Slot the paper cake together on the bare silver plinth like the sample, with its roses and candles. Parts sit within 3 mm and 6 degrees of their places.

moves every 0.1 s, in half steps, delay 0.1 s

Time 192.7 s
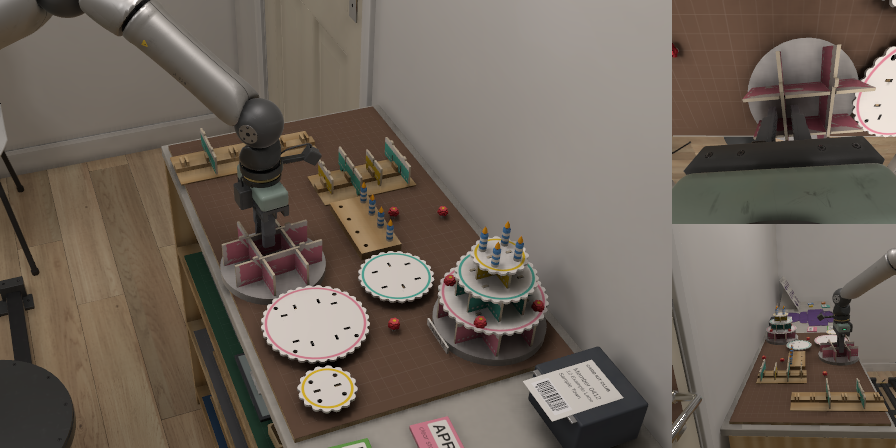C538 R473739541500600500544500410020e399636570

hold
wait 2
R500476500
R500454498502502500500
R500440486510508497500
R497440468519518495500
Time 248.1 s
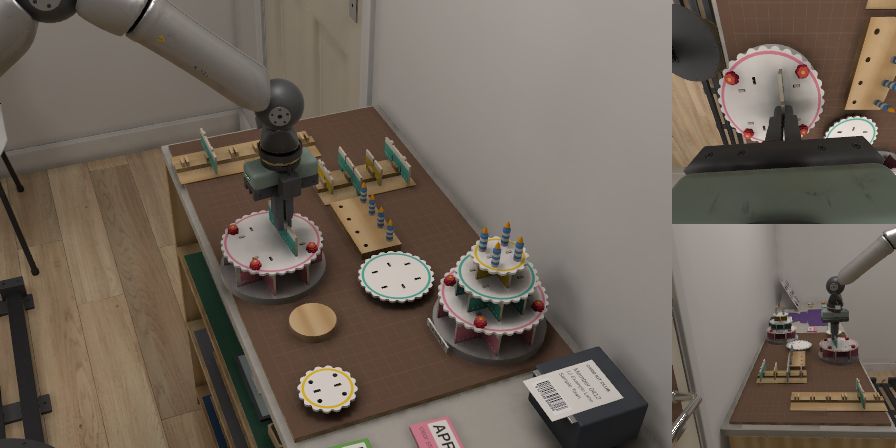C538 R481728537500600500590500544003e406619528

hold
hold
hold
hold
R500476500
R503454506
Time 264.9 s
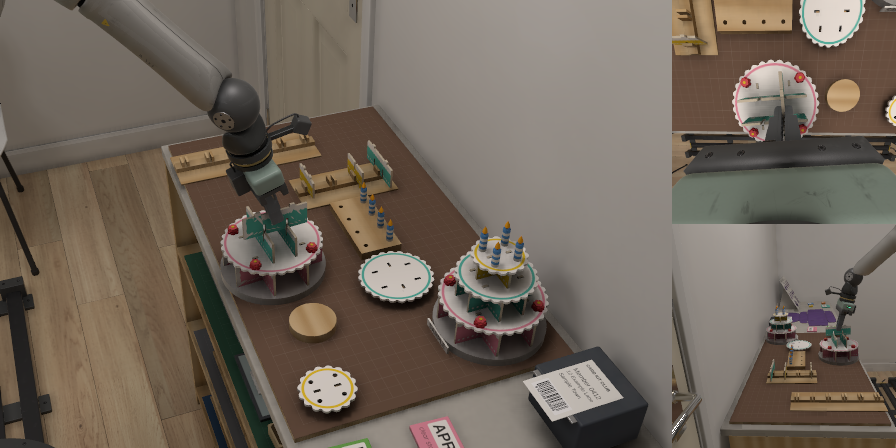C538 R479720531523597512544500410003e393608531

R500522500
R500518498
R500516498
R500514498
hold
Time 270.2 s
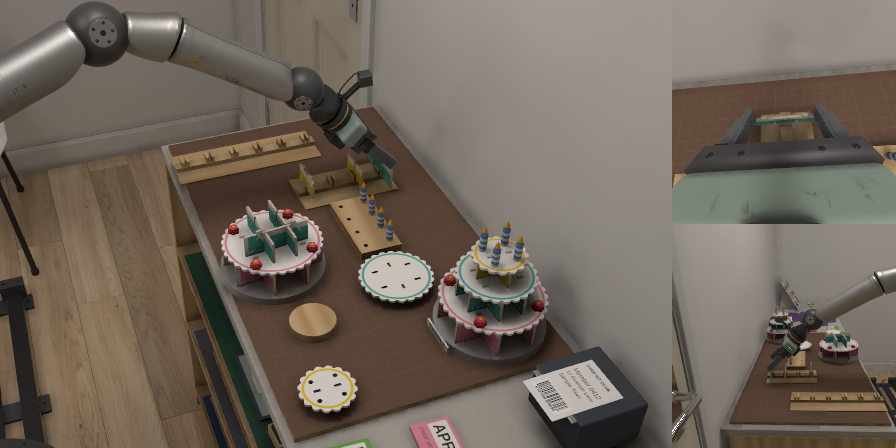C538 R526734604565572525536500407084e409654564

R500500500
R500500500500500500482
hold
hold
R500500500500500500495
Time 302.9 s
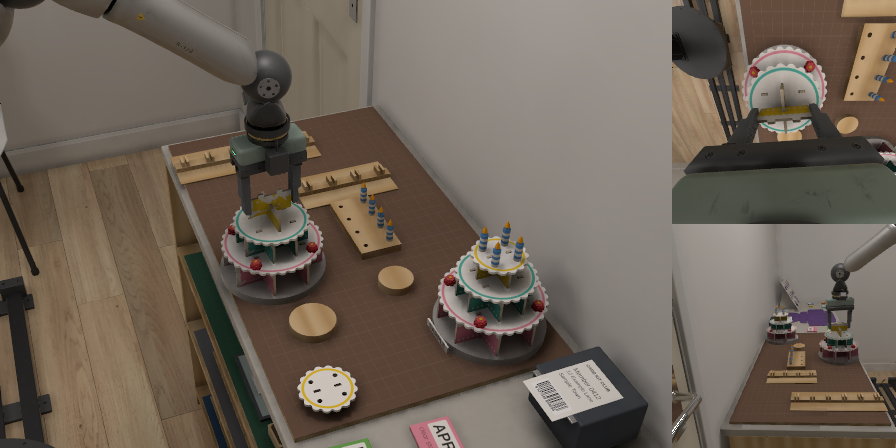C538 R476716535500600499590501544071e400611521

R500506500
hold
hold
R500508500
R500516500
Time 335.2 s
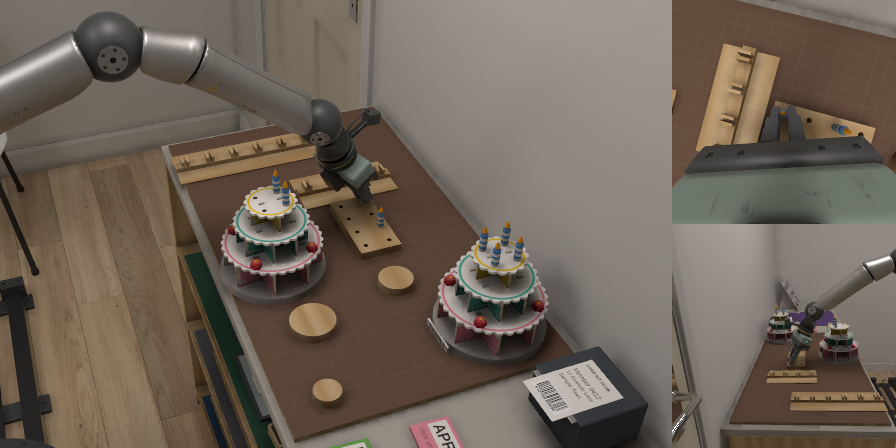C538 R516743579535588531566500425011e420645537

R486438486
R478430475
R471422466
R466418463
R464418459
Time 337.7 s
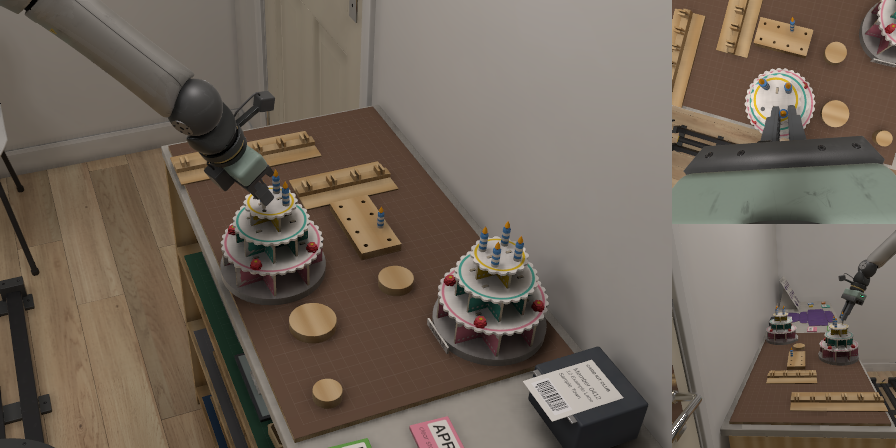C538 R474706529535588531566500425011e383598507

R500504500
R500506500
R500508500
R500508502
R500506502
hold
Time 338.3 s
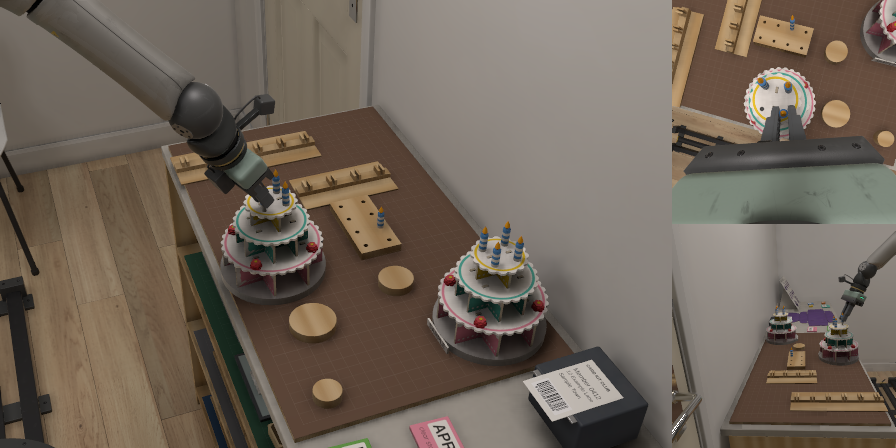C538 R475708529535588531566500425011e384599507

hold
hold
R500508500
R498514500
R498518502
R500516502
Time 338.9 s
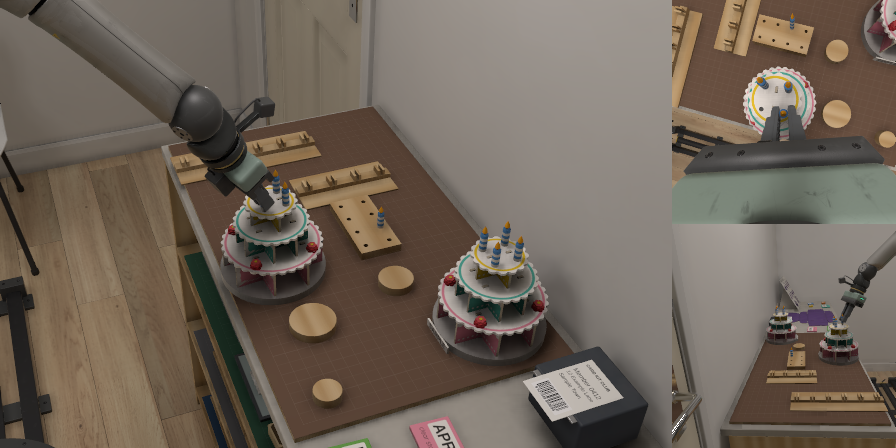C538 R474710529536588531566500425011e385599507

hold
hold
R500504500
R500500500500500502513
hold
R500500500
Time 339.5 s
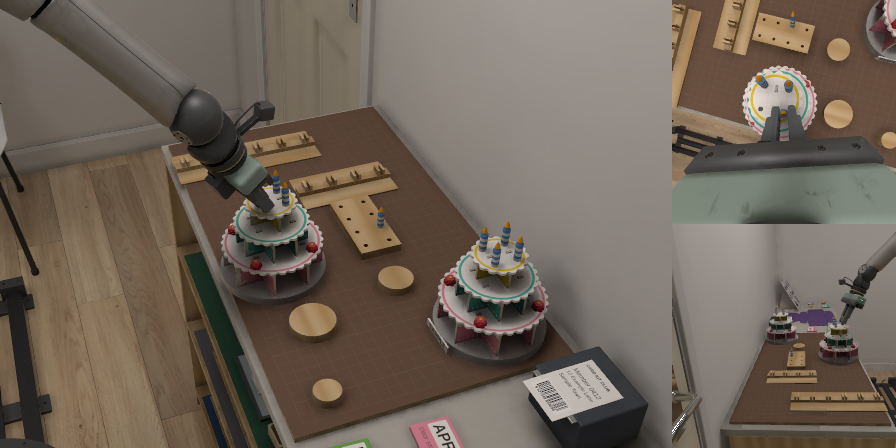C538 R474710529535588532566501425023e386599507

hold
hold
hold
R500476500
R500450502
R507430507
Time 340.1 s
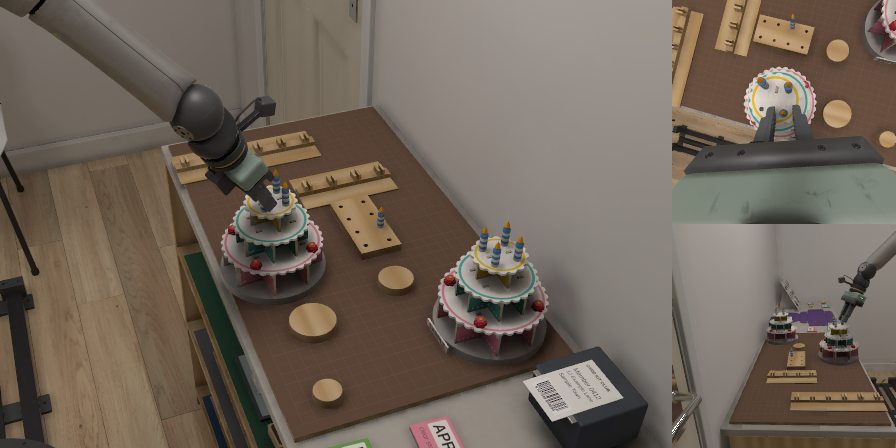C538 R474705529535588532566501425024e383598508

R522428513
R551460529
R575500545500500500503
R587530554
R583540552
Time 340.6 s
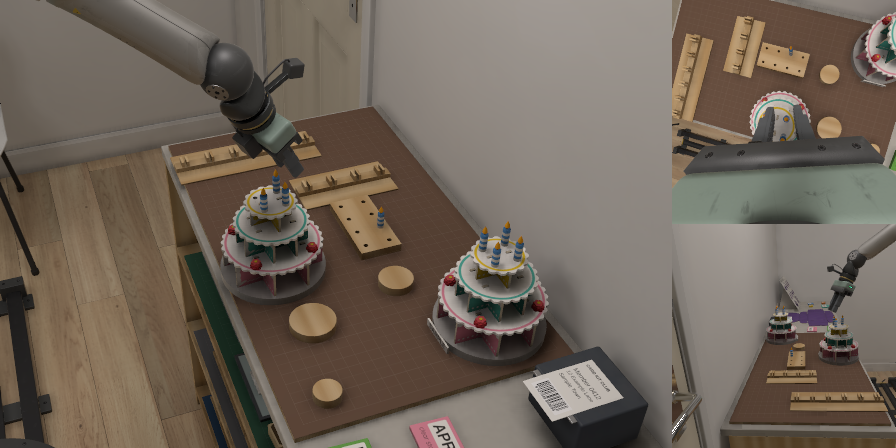C538 R489698538535588531566501425027e390602514

R580548551e574560523
R580556549e572566524
R578560547e571572528
R574562548500500498500e565576531
R571564544e561582529
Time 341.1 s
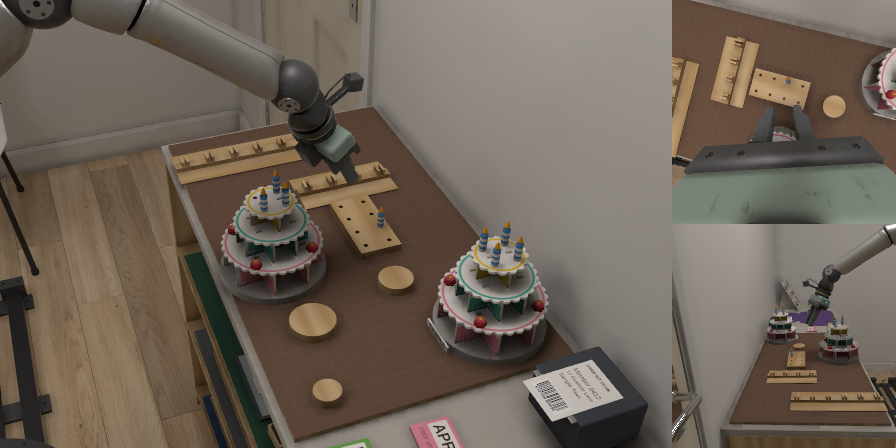C538 R511713552535588531566501425027e410621521

R567566543e557588528
R554564536
R541556528
R522544515
R507532503
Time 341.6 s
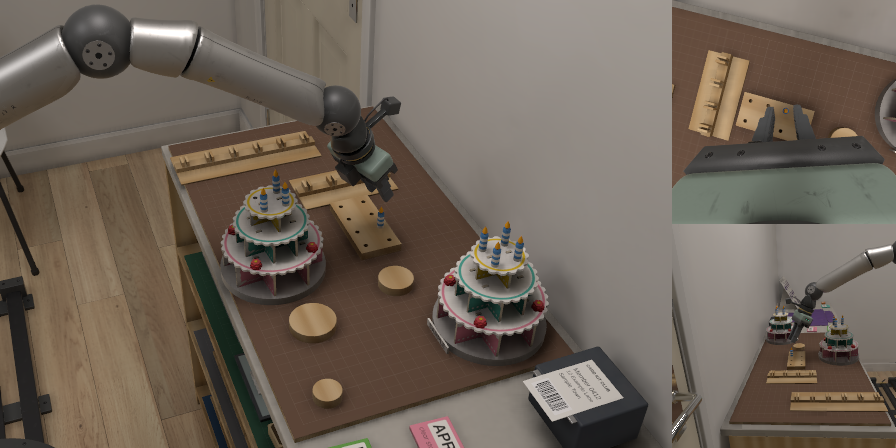C538 R523729560535588531566501425027e421641527

R500516498
R500508498
hold
hold
hold
R500526500
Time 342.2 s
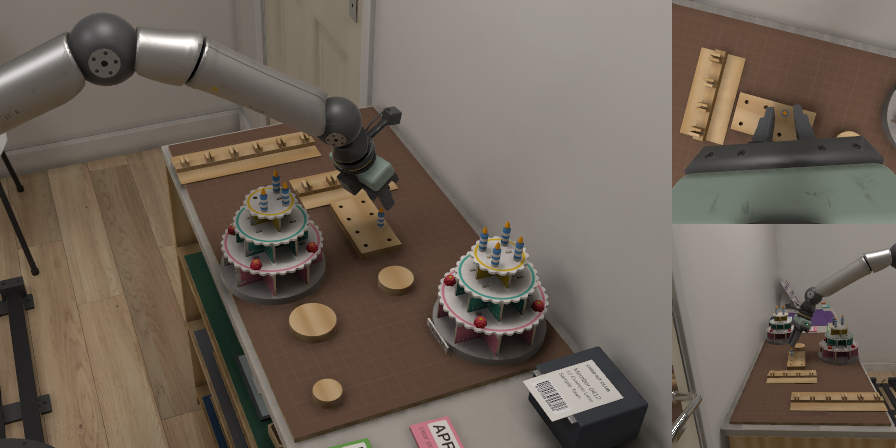C538 R523731560535588531566500425027e422642527

R500550500
R500554500
R500538500
R500524500
R502512500
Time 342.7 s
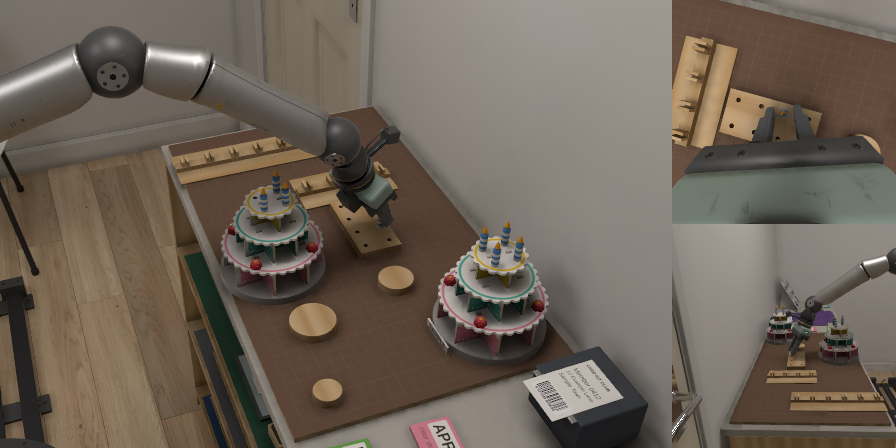C538 R523742560535588531566501425027e424648527

hold
R500502500
R500500500500500500483
hold
hold
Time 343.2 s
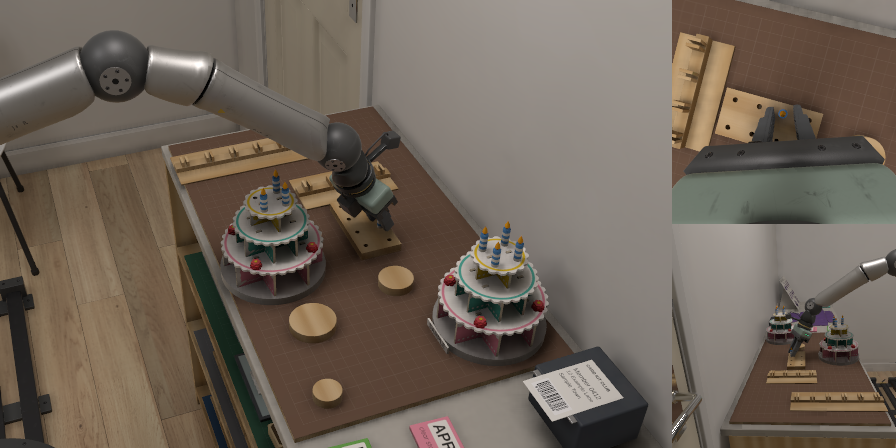C538 R524743560535588531566500425011e424648527

R498500500500500500497
hold
hold
hold
hold
R500476500
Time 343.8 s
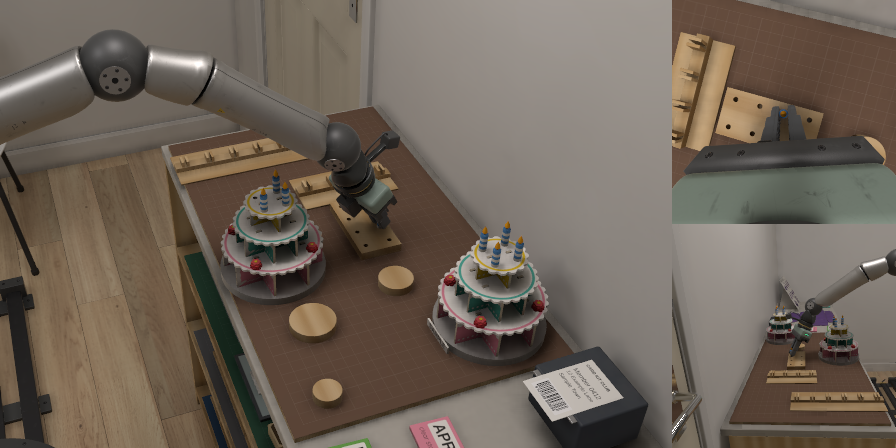C538 R523743560535588531566500425011e424648527

R498450498
R489428492500496500500
R476418485498490500500
R462410477500482500500
R451410473500478500500
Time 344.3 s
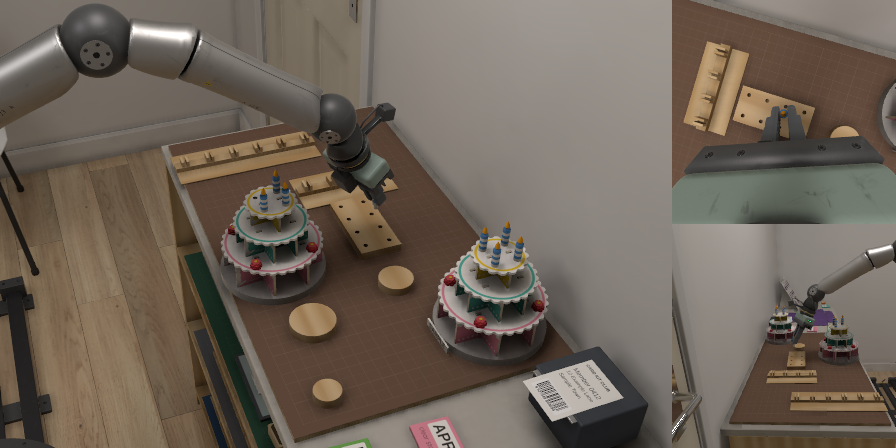C538 R518723557533588534571500430011e418634524

R446414466500474500500
R438418465500470502500
R431426460500470502500
R427432458500470502500e450440449
R421438457500468502500
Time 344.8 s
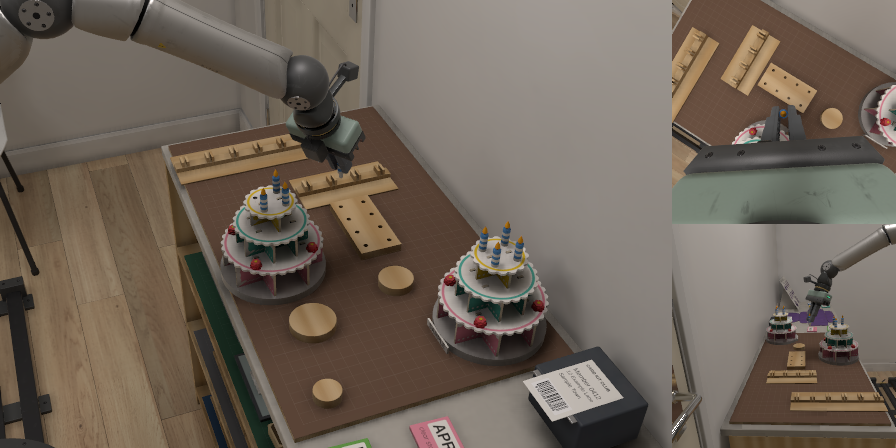C538 R501702547523588541587500451011e405614511

R419444455500468500500
R413452456500470500500
R409466459500472502500
R410502469500474502500
R419536484500478502500
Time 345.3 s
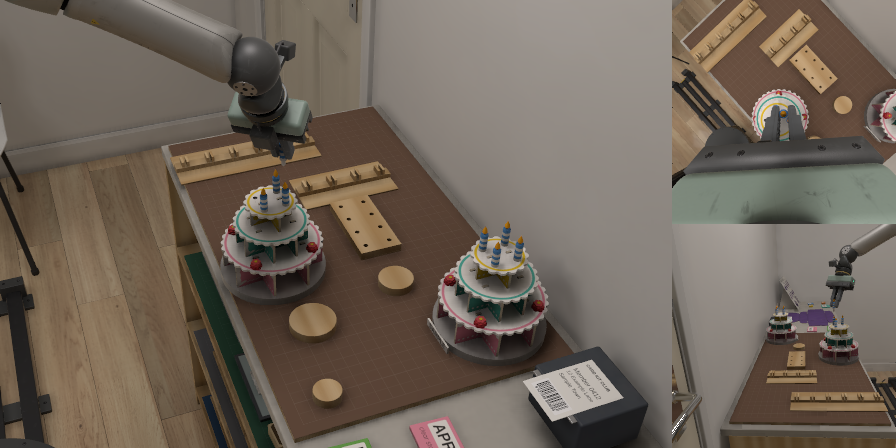C538 R477692536512588546597499476011e389601503

R448556502500484502500
R478560515500490500500
R494550513
R499532504
R500518500
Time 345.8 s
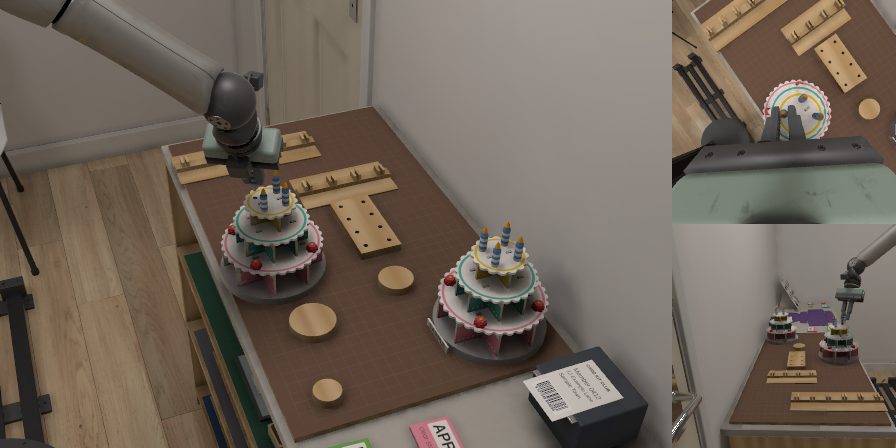C538 R470705537508588547599500484011e391603502

hold
R500502500
hold
hold
R500504500
R500508500
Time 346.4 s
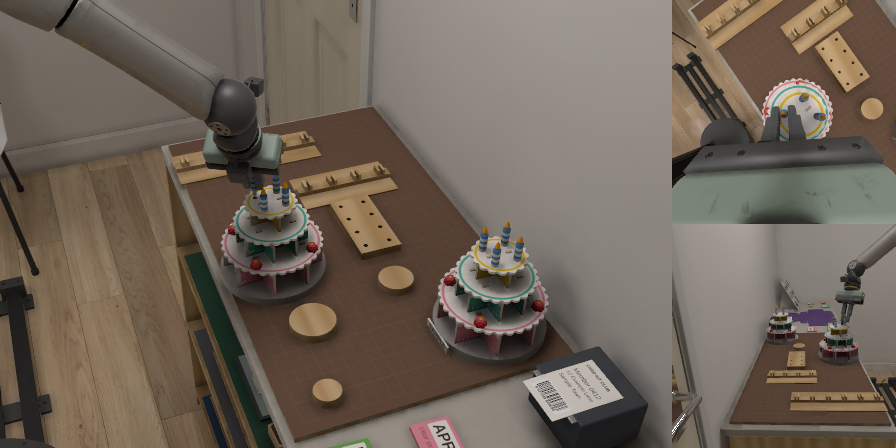C538 R470707538508588547599500484011e391603502

R500508500
R500508500
hold
hold
hold
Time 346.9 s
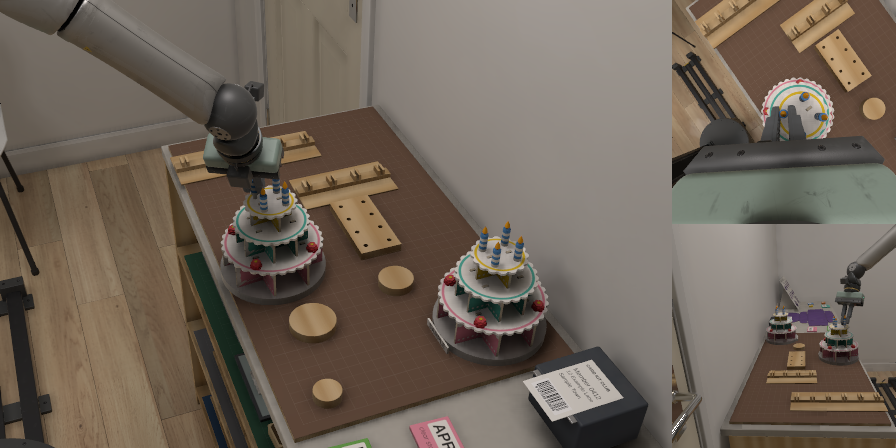C538 R470708538508588547599500484011e392604501

R500508500
R500514500
R500516500
R500514500
R500510500498500500500
hold
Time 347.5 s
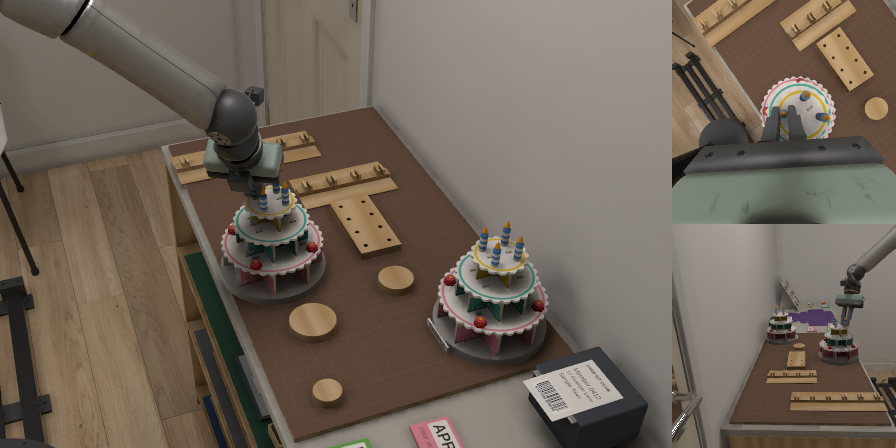C538 R470710537508588547599500484011e393605501

hold
R500502500
R500500500500500500513
hold
R500498500
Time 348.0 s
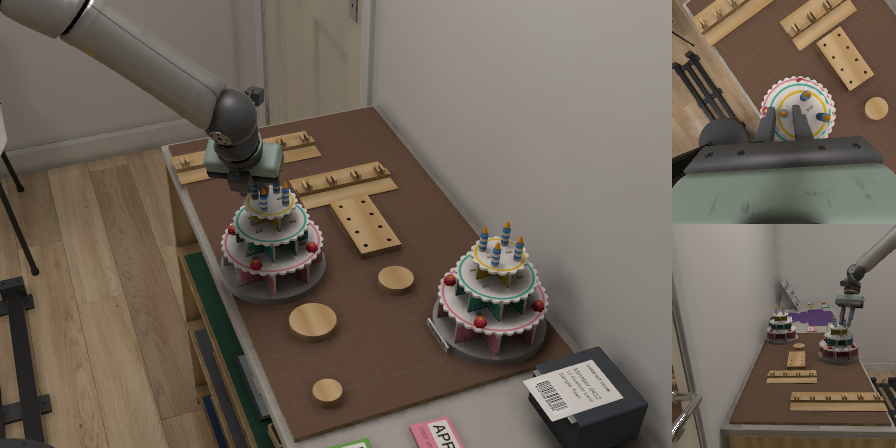C538 R470710537508588546599500484024e393605501

hold
hold
hold
R500478500
R500456500
R494438499
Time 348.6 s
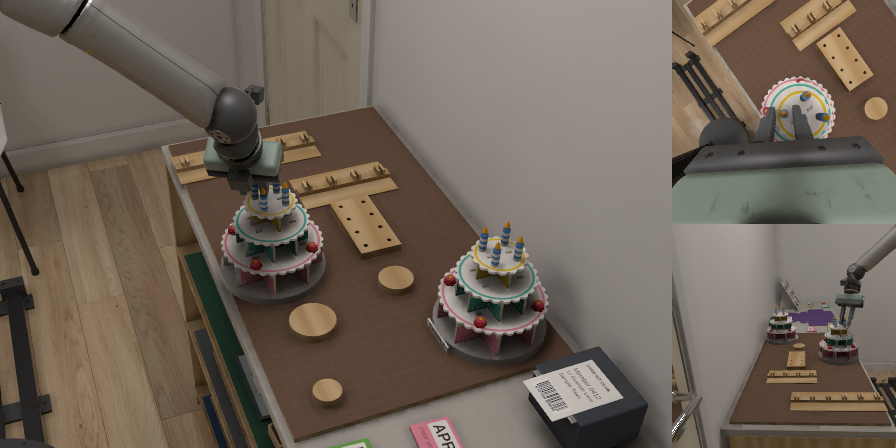C538 R470707538508588546599499484024e391603502

R485432494500500500536
R459440484
R436454475
R431468474
R444478480
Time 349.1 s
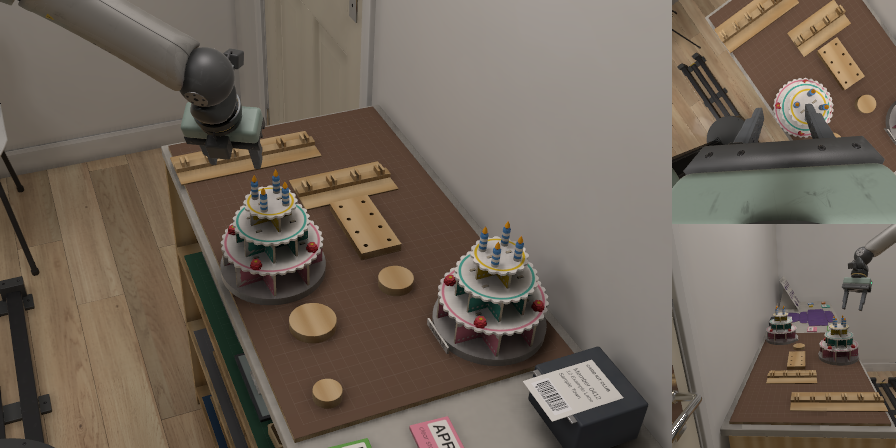C538 R459692534508588546599499484060e375594503

R470488488
hold
hold
hold
hold
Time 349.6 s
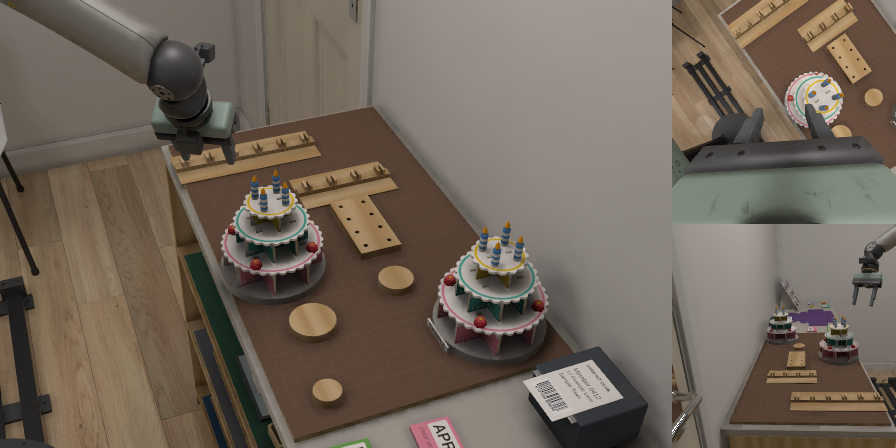C538 R454689531508588546599499484060e371592503

hold
hold
hold
hold
hold
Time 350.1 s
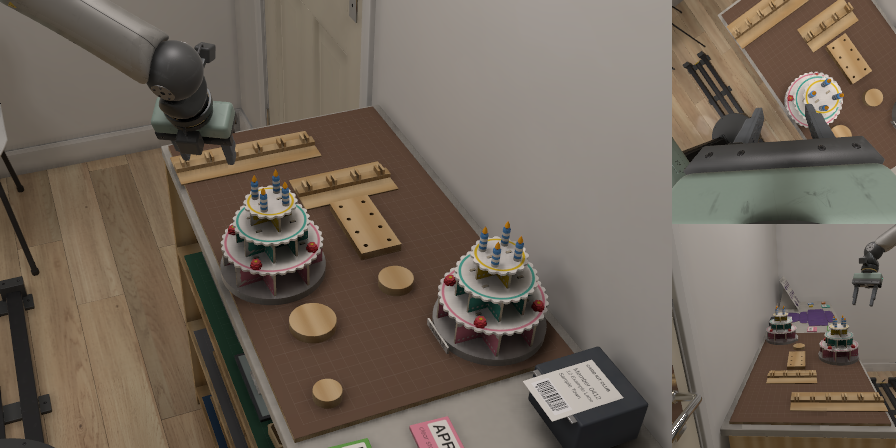C538 R454689531508588546599499484060e371592503

hold
hold
hold
hold
hold
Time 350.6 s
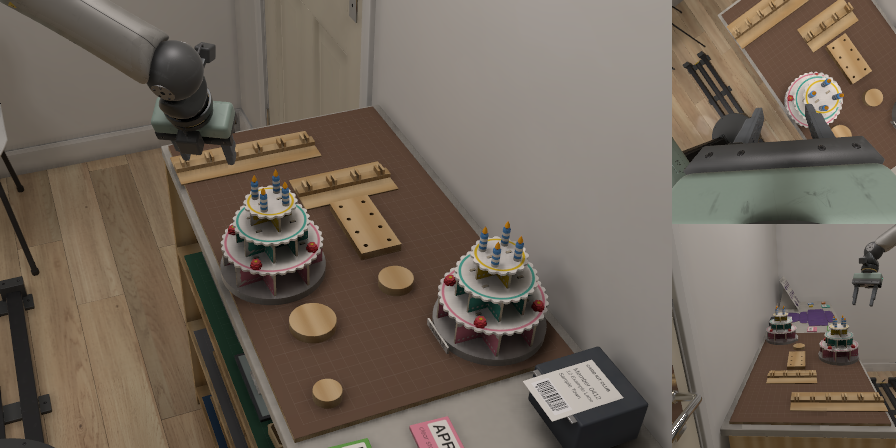C538 R454689531508588546599499484060e371592503

done
